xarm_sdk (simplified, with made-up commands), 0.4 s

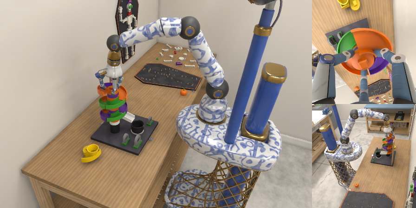R 550 177 297, 13 0 -99, 65 -75 9, 53, tips 0 -34 146, 30 17 146, -30 17 146. Base. Camera -28 1091 999, 28 -75 -59, -93 -38 5
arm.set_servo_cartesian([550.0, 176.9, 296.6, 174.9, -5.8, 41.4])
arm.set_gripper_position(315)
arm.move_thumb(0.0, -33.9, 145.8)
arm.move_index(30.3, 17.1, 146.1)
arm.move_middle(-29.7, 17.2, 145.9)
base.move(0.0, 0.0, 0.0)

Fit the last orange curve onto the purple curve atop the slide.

arm.set_servo_cartesian([550.1, 177.0, 296.2, 175.0, -5.8, 41.4])
arm.set_gripper_position(367)
arm.move_thumb(0.0, -39.6, 146.1)
arm.move_index(34.8, 20.0, 146.3)
arm.move_middle(-34.3, 19.9, 146.4)
